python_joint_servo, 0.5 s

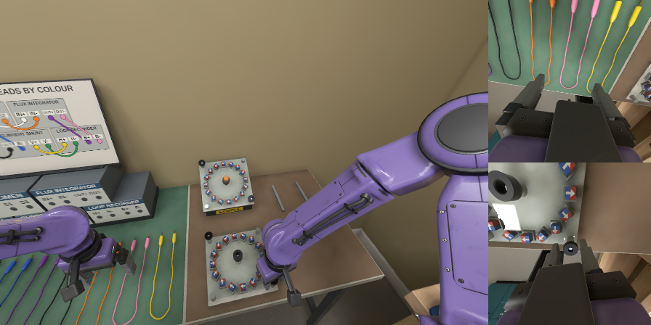R joints 139 20 28 135 -62 -40 76, 335 -143 53, 0 0 -100, 24 -97 0, 39. L joints 157 39 9 126 -42 -57 54, 410 280 122, 0 0 -100, 0 -100 0, 94. Torso joints 785. Base. Camera 135 -17 654, 77 -16 -62, -20 -98 0
right.servo_j([2.425, 0.343, 0.494, 2.360, -1.075, -0.696, 1.326])
right.gripper.move(0.039)
left.servo_j([2.733, 0.676, 0.164, 2.193, -0.738, -0.990, 0.939])
left.gripper.move(0.094)
torso.move(0.785)
base.move(0.000, 0.000, 0.000)

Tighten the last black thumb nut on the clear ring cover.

right.servo_j([2.282, 0.555, 0.620, 2.362, -1.191, -0.949, 0.249])
left.servo_j([2.734, 0.675, 0.165, 2.192, -0.736, -0.992, 0.939])
